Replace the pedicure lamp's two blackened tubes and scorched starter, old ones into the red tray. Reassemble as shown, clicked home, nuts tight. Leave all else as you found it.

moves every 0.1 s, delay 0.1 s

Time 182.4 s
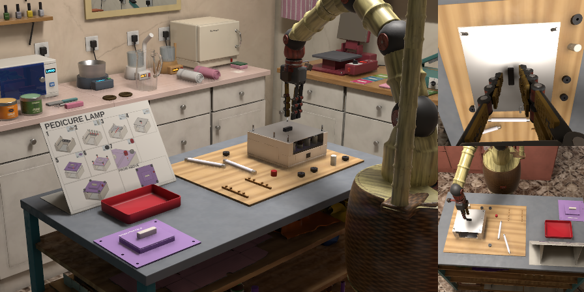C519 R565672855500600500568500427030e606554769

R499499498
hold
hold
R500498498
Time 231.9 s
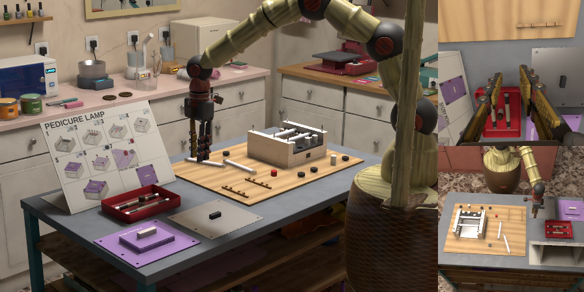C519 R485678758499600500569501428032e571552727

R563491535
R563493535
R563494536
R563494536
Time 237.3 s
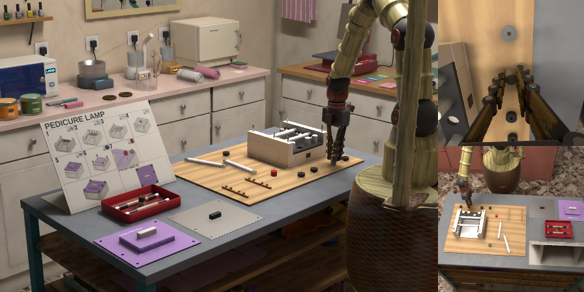C519 R602704825500600500569500428019e620552763

hold
hold
hold
hold
hold
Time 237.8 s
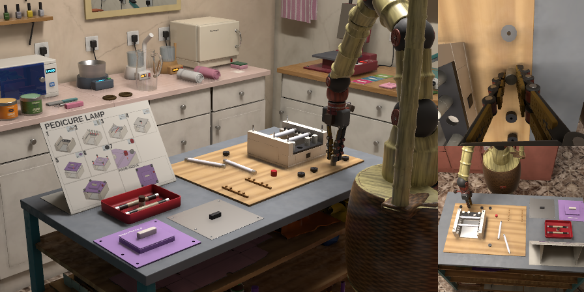C519 R602704825500600500569500428019e620552763

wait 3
R500484499
R499469499
R493450501
R486442501499501500500
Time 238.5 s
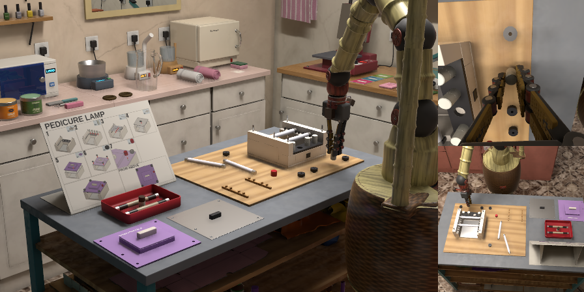C519 R602697825500600501569501428019e621549759

R474438505
R465443508
R455453511
R450463513
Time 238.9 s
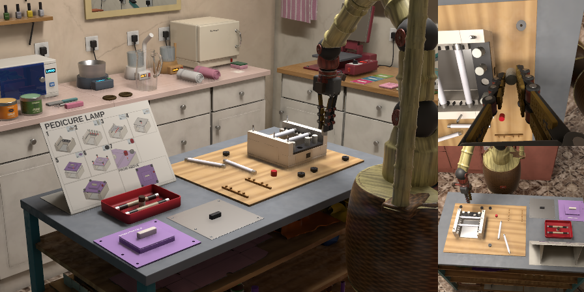C519 R588671829500600500569500427019e619540749

R453481511
R462498508500501501500
R477518504
R490528501
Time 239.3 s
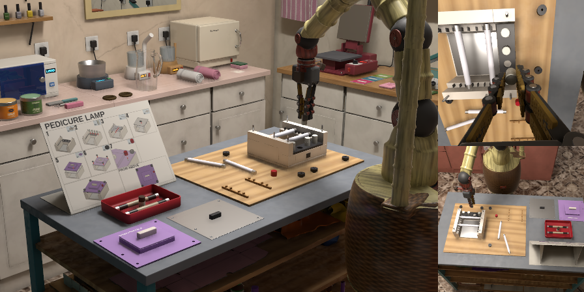C519 R572669833501600500568499427019e612543754

R499531499
R501524499
R500513499
hold
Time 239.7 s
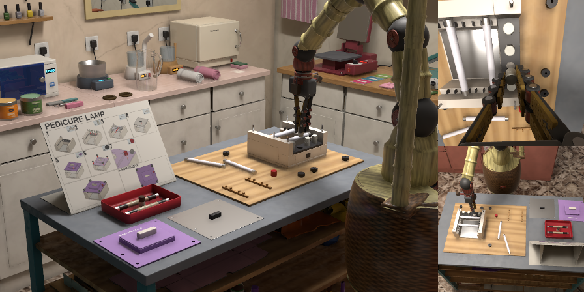C519 R572680833500600500568500427019e610547758

hold
hold
hold
R501499498
R500501498
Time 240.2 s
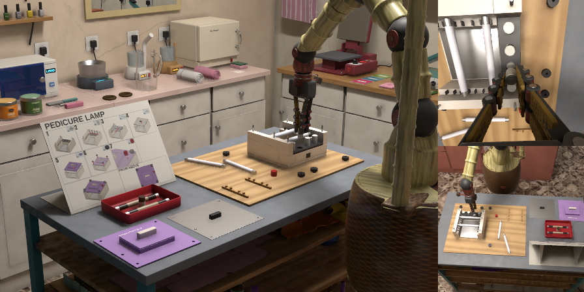C519 R572680833500600500568500427019e610547758

R500507498
R500513498
R500516499
R500516500
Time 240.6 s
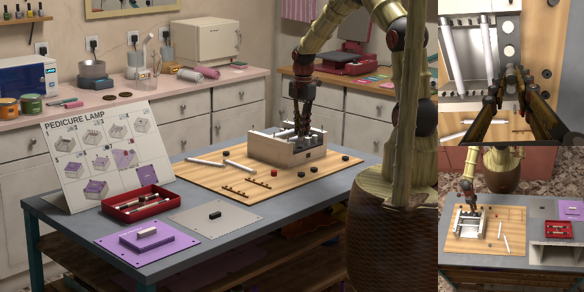C519 R572684833500600500568500427019e609549760

R501514499
R501513498
R501510498
R500507498
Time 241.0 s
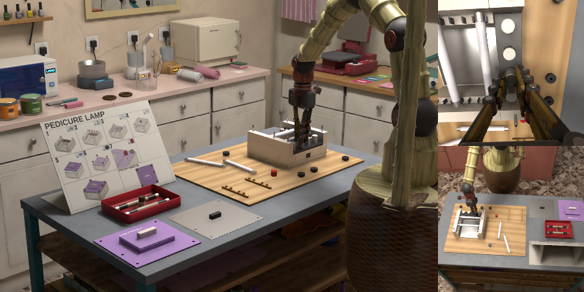C519 R572691833500600500568500427019e608552762

R501506497
R501507497
R501508497
hold
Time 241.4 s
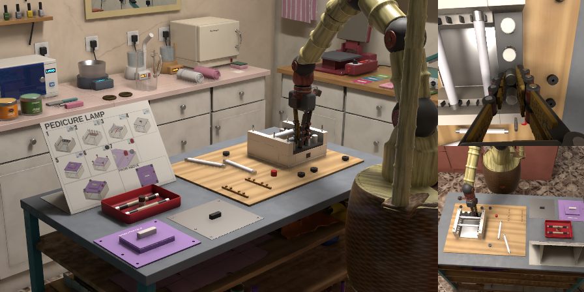C519 R572692833500600501568501427019e607552762

hold
R501501498
R500496499
R500494499
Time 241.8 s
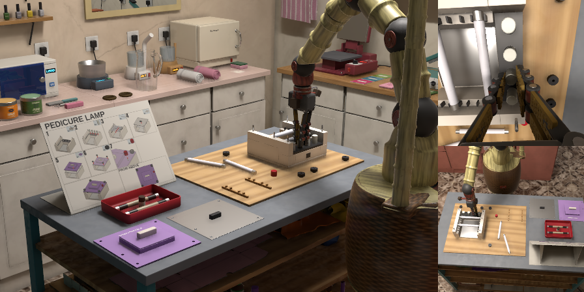C519 R572692833500600500568500427019e607552763

hold
hold
R500496499
R500498499500500500510
hold
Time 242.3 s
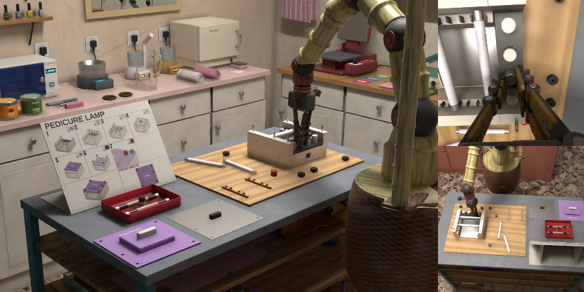C519 R572692833500600500568500427019e607552762

hold
hold
hold
R501499498
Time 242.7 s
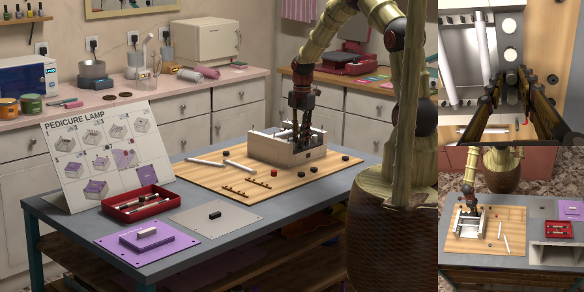C519 R572692833500600500568500427029e607552763

hold
hold
hold
R500486498
R500473498
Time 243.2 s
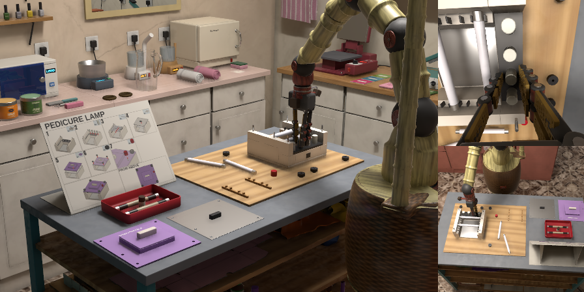C519 R572692833500600500568500427029e607552763

R500459499
R500456497500501500500
R493456497500506500500
R484463494499513500500
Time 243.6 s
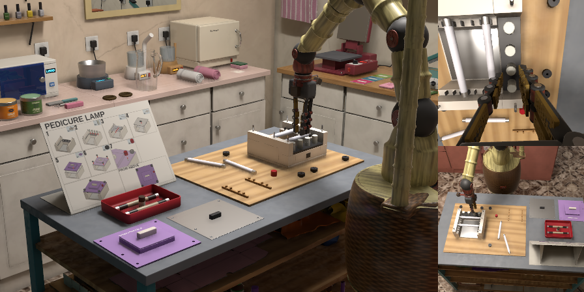C519 R572676833500600500567500426029e611544755

R466475490499524500500
R451488485499534500500
R441503481500541500500
R439513480500543500500
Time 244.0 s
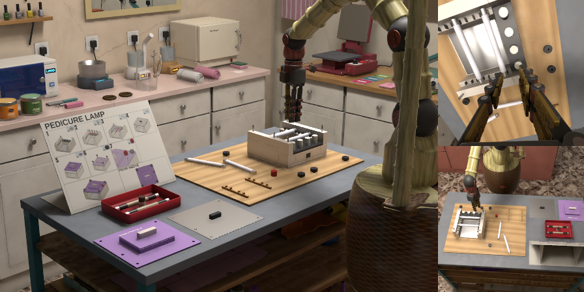C519 R560668830500600500542500409029e606544753

R441522480500543501500
R444526482500543502500
R447532483500544502500
R451537484500543501500
